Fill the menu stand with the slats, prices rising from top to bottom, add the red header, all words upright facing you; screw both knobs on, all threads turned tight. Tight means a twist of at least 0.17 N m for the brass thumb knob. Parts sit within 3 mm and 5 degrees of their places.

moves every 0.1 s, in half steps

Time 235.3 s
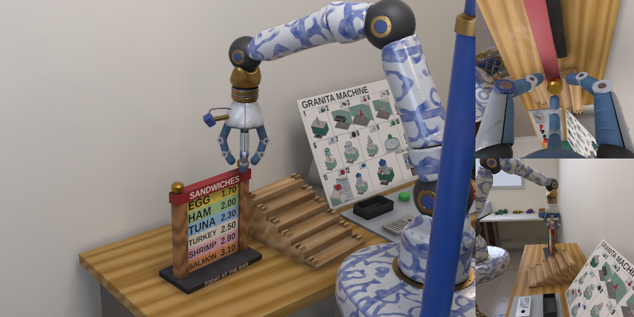C522 R505654624498600501487499599042t500471647i525515646m475514646e573567584

R500500500498382499500
R500498500498382499500
R500498500500382500500
R500500500500382500500
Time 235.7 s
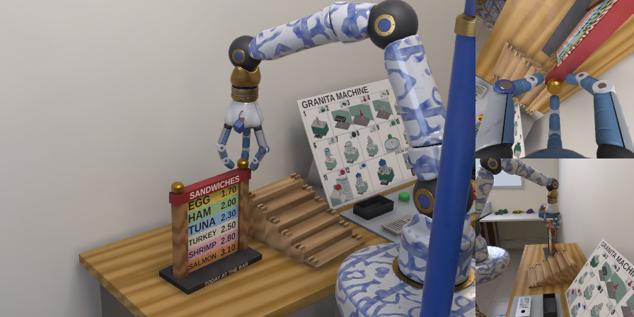C522 R505654624498600500415499553042t500471647i525515646m475514646e575567588

R500500500500380500500
R500500500500380500500
R500500500500382500500
R500500500500382500500
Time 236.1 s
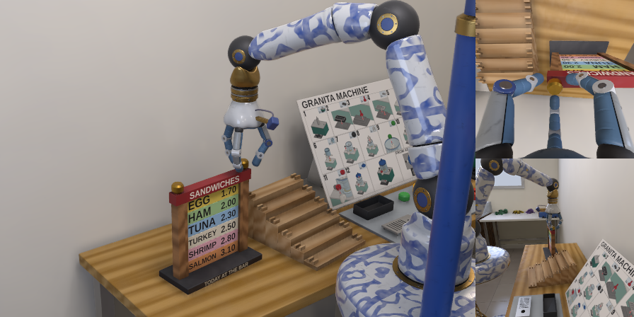C522 R505654624499600499406499467042t500471647i525515646m475514646e577569592

R500500500500380500500
R500500500500380500500e512510529
R500500500500382500500
R499500502500382500500
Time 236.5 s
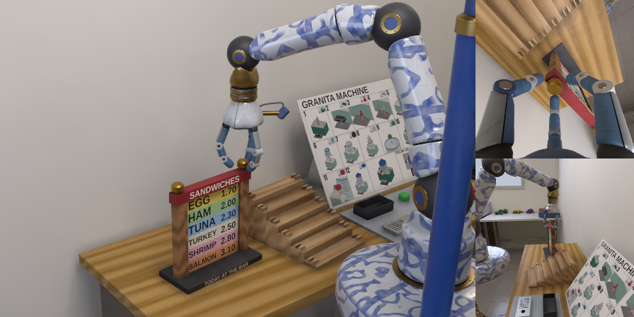C522 R505654625500600499467499405042t500471647i525515646m475514646e579570597

R500498500500382500500
R501500498500382500500
R500500500500382500500t500503500i499499500m502499500
R500500500500382500500t500508500i494496500m506497500
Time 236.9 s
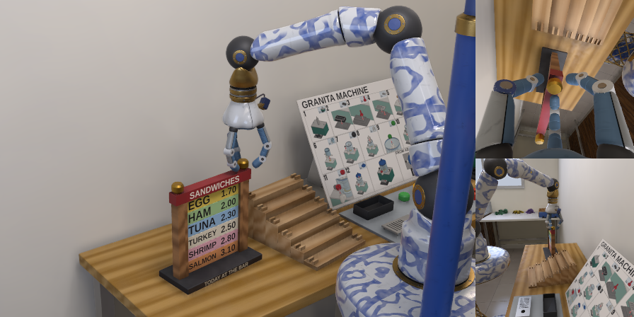C522 R505654624500600500553500415039t500473647i524514646m476514646e581573603

R500500500500390500500t500512500i491494501m510495501e515518532
R500500500500430500500t500505500i491495500m509495500
R500500500500474500500t500505500i496498500m504497500
Rt500503499i497499499m503498499
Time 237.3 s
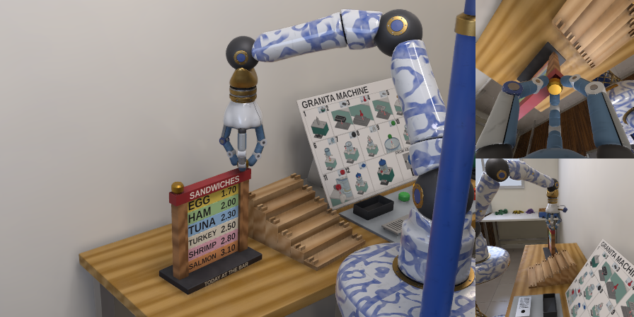C522 R505654624500600500583500445023t500480647i517510647m483510647e583576607

Rt500511495i489494494m512494494
R500500500500510500500t500515493i483490490m517490490
R501500498500550500500t500514493i485491491
R503498499500594500500i484491491
